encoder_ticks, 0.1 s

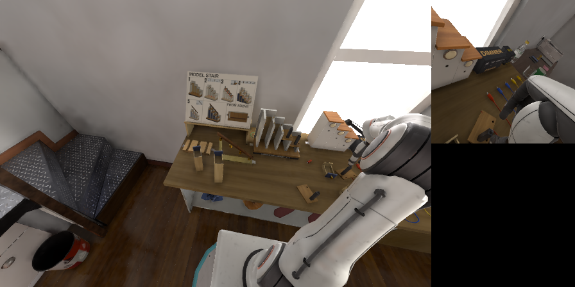R joints 37 27 90 -44 41 44, 592 -463 126, 0 0 -100, 36 -93 0, 20, tips 21 37 176, 22 96 178, 9 61 105, -14 57 94, -30 55 85. Torso joints 450. Base. Camera 21 169 719, 69 13 -71, 18 -98 0
2467,2350,3077,1548,2509,2554,20,21,37,176,22,96,178,9,61,105,-14,57,94,-30,55,85,450,0,0,2048

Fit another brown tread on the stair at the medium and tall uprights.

2471,2360,3097,1548,2459,2561,15,22,41,176,22,91,178,9,61,105,-14,57,93,-30,55,85,450,0,0,2048
